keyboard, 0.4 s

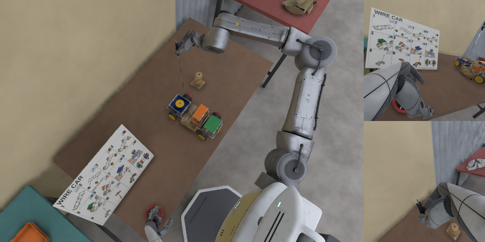R -5 799 671, -67 74 -8, 5 16 99, 0, tips 17 40 134, 18 62 136, 7 49 68, -11 47 60. L -66 1111 -13, 45 64 62, 81 0 -59, 39, tips 12 -13 134, 16 -89 135, 7 -47 80, -11 -43 72. Base. Camera 1204, 1 93 38, 100 -1 0

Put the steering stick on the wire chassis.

R> a8 f9 s35 k4 q16 l1
